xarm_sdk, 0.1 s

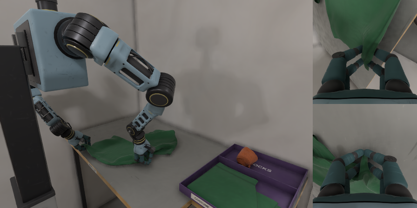R 369 -101 28, 26 3 -97, -96 -12 -26, 0, tips 19 -9 129, 19 5 128, -19 8 129, -19 -10 130. L 213 273 41, 63 14 -77, -75 -17 -64, 0, tips 19 10 129, 19 -7 128, -19 -9 129, -19 7 128. Base. Camera -155 -747 574, 66 70 -27, 72 -69 -3
right.set_servo_cartesian([368.6, -101.1, 28.4, -165.0, 0.2, -83.0])
right.set_gripper_position(0)
right.move_thumb(18.9, -9.1, 128.8)
right.move_index(18.6, 5.0, 128.2)
right.move_middle(-18.6, 8.3, 129.3)
right.move_ring(-18.6, -10.1, 129.9)
left.set_servo_cartesian([213.2, 273.4, 40.7, -140.0, 0.2, -77.3])
left.set_gripper_position(2)
left.move_thumb(18.6, 9.9, 128.8)
left.move_index(18.6, -6.5, 128.0)
left.move_middle(-18.6, -8.5, 129.2)
left.move_ring(-18.6, 7.4, 128.3)
base.move(0.0, 0.0, 0.0)

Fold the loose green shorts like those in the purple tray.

right.set_servo_cartesian([363.6, -102.8, 25.2, -165.0, 0.2, -84.0])
right.set_gripper_position(4)
right.move_thumb(18.8, 4.5, 122.5)
right.move_index(18.6, -14.7, 116.6)
right.move_middle(-18.6, -15.7, 115.2)
right.move_ring(-18.6, 13.5, 116.3)
left.set_servo_cartesian([211.8, 273.6, 39.3, -140.1, 0.2, -78.3])
left.set_gripper_position(0)
left.move_thumb(18.4, -1.8, 123.6)
left.move_index(18.6, 10.7, 118.7)
left.move_middle(-18.6, 11.9, 117.8)
left.move_ring(-18.6, -11.0, 118.3)
